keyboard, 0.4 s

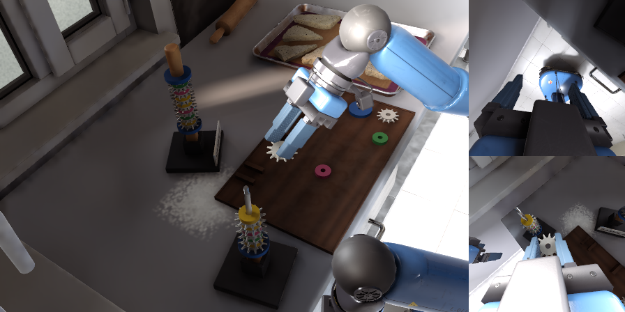R 21 558 561, -61 74 -27, -40 1 92, 34. L 104 736 293, 0 100 0, 14 0 99, 94. Base. Camera 818, -7 72 69, 99 10 0

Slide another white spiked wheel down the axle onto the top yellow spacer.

R> a44 r27 s64 q1 x33
